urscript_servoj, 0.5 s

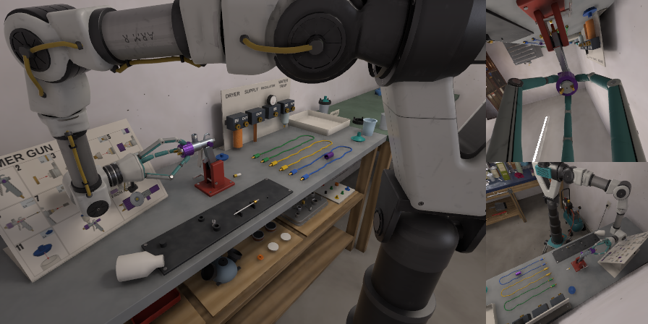R joints -16 93 -81 83 125 -89 126, -302 -578 185, -83 56 0, -38 -56 74, 39, tips 0 -26 199, 23 12 199, -21 15 199. Torso joints 502. Base. Camera 387 -222 530, -86 -20 -46, -22 98 -2
servoj([-0.2864, 1.6220, -1.4200, 1.4519, 2.1874, -1.5503, 2.1916])
rq_move(199)
set_thumb([0.000, -0.026, 0.199])
set_index([0.023, 0.012, 0.199])
set_middle([-0.021, 0.015, 0.199])
set_torso([0.502])
set_base([0.000, 0.000, 0.0000])

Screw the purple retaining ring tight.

servoj([-0.2863, 1.6237, -1.4204, 1.4541, 2.1889, -1.5495, 2.1975])
rq_move(175)
set_thumb([0.000, -0.033, 0.199])
set_index([0.031, 0.017, 0.199])
set_middle([-0.029, 0.018, 0.199])
